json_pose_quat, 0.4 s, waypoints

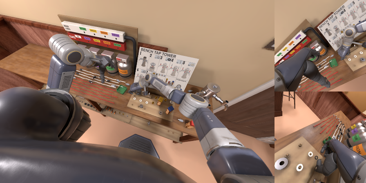R 471 178 824, 0 -1 -100, -22 98 -1, 14, tips 17 27 106, 17 67 108, 6 44 74, -10 40 66, -21 39 60. L 382 297 1130, 0 0 -100, -100 0 0, 96, tips 15 12 123, 21 -106 124, 4 -106 125, -13 -107 122, -28 -104 102. Base. Camera 99 27 1508, 50 18 -85, 33 -94 0
{"right": {"position": [0.471, 0.178, 0.824], "rotation": [0.002, 0.110, -0.994, 0.005], "gripper": 0.014, "thumb": [0.017, 0.027, 0.106], "index": [0.017, 0.067, 0.108], "middle": [0.006, 0.044, 0.074], "ring": [-0.010, 0.040, 0.066], "little": [-0.021, 0.039, 0.060]}, "left": {"position": [0.382, 0.297, 1.130], "rotation": [0.002, 0.707, -0.707, 0.000], "gripper": 0.096, "thumb": [0.015, 0.012, 0.123], "index": [0.021, -0.106, 0.124], "middle": [0.004, -0.106, 0.125], "ring": [-0.013, -0.107, 0.122], "little": [-0.028, -0.104, 0.102]}, "base": [0.000, 0.000, 0.000]}

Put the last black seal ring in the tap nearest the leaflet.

{"right": {"position": [0.474, 0.185, 0.785], "rotation": [0.001, 0.113, -0.994, 0.000]}, "left": {"position": [0.382, 0.296, 1.130], "rotation": [0.001, 0.707, -0.707, -0.001]}}
